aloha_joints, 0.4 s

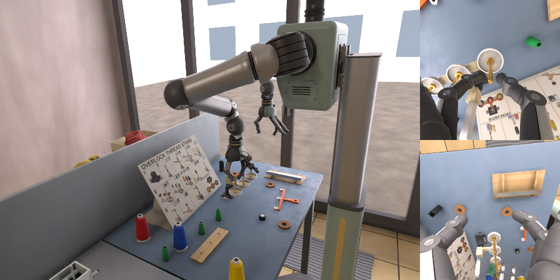R joints 91 69 -117 135 -71 -18 -26, 324 -303 247, 0 0 -100, -100 0 0, 69, tips 0 -44 145, 23 103 129, 0 43 147, -23 100 132. L joints 73 22 -114 118 -71 -29 65, 320 81 152, 2 0 -100, 49 87 1, 16, tips 0 18 145, 23 -102 129, 0 -16 146, -23 -101 131. Torso joints 927. Base. Camera -169 1039 701, 51 -80 -33, -85 -52 -5
[1.276, 0.385, -1.982, 2.058, -1.231, -0.504, 1.135, 0.13, 0.000, 0.018, 0.145, 0.023, -0.102, 0.129, 0.000, -0.016, 0.146, -0.023, -0.101, 0.131, 1.591, 1.196, -2.036, 2.364, -1.244, -0.308, -0.456, 0.55, 0.000, -0.044, 0.145, 0.023, 0.103, 0.129, 0.000, 0.043, 0.147, -0.023, 0.100, 0.132, 0.927, 0.000, 0.000, 0.000]

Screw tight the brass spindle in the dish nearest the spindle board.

[1.277, 0.385, -1.981, 2.058, -1.233, -0.502, 1.136, 0.10, 0.000, 0.015, 0.145, 0.023, -0.102, 0.130, 0.000, -0.013, 0.146, -0.023, -0.103, 0.128, 1.591, 1.196, -2.036, 2.364, -1.244, -0.308, -0.456, 0.55, 0.000, -0.044, 0.145, 0.023, 0.102, 0.130, 0.000, 0.043, 0.147, -0.023, 0.103, 0.129, 0.927, 0.000, 0.000, 0.000]
